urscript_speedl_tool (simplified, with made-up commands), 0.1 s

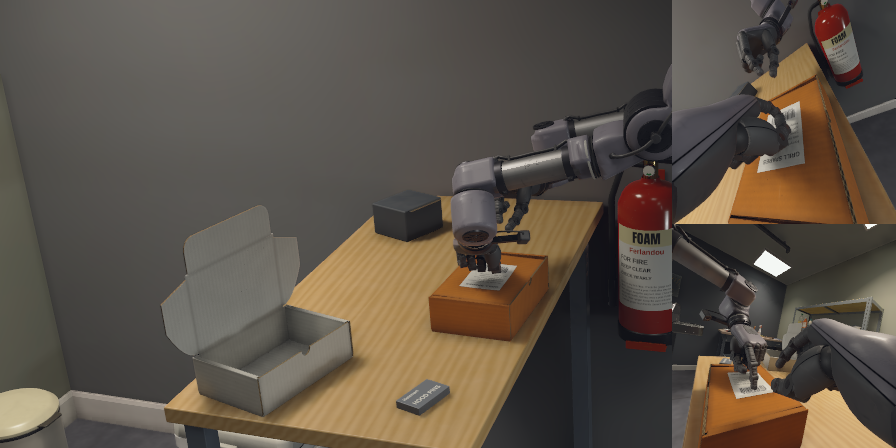R 255 680 1812, -35 62 -71, -71 -66 -22, 6, tips 16 31 125, 22 61 125, 5 43 74, -11 40 66, -27 38 59. L 202 747 1676, 2 99 14, -13 14 -98, 0, tips 32 -78 94, 26 -110 121, 5 -40 64, -11 -38 59, -27 -36 54. Base. Camera 1665, -4 34 94, 99 11 0

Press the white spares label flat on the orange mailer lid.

right: speedl(in_tool([0.000, 0.000, 0.000, 0.00, 0.00, 0.00]), a=5)
right: rq_move(238)
right: set_thumb([0.000, 0.000, 0.000])
right: set_index([0.000, 0.000, 0.000])
right: set_middle([0.000, 0.000, 0.000])
right: set_ring([0.000, 0.000, 0.000])
right: set_little([0.000, 0.000, 0.000])
left: speedl(in_tool([0.004, 0.001, 0.007, 0.00, 0.00, 0.00]), a=5)
left: rq_move(255)
left: set_thumb([0.000, 0.000, 0.000])
left: set_index([0.000, 0.000, 0.000])
left: set_middle([0.000, 0.000, 0.000])
left: set_ring([0.000, 0.000, 0.000])
left: set_little([0.000, 0.000, 0.000])
set_base([0.000, 0.000, 0.00])
